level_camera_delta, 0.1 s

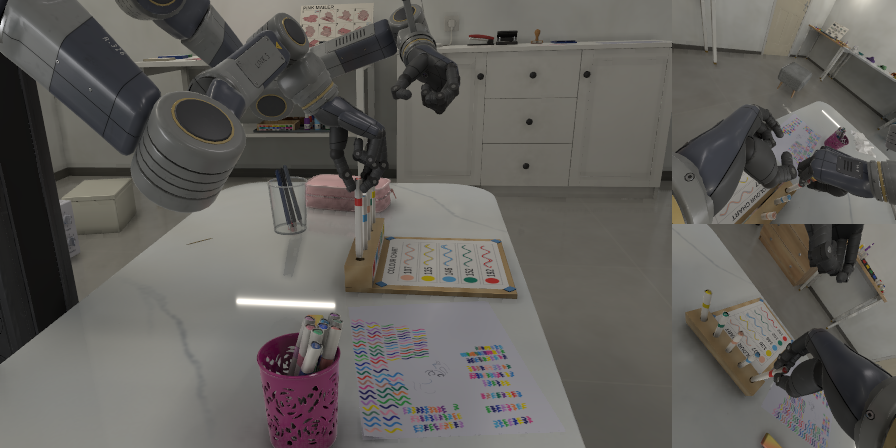R 28 230 860, 1 100 -5, 98 0 19, 3, tips 15 36 124, 23 53 125, 7 54 125, -10 43 56, -22 41 51. L 121 116 911, -51 54 -67, -82 -8 56, 14, tips 17 -27 107, 17 -67 108, 7 -43 74, -10 -40 66, -22 -39 59. Base. Camera 404, -1 33 95, 100 3 0

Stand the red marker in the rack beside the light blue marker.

R500505500500500500497t499510497i499496499m499493496r500500500l501500500 L500500500500500500501t500500501i500500500m500500499r500500500l500500500
